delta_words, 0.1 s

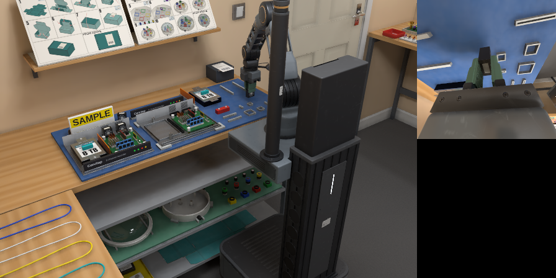R 183 869 1889, 1 100 0, 55 0 -84, 19. Base. Camera 1810, -1 52 85, 100 2 0

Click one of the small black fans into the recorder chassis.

R left 52 up 5 near 17 tipaway 0 close 10 B500500500
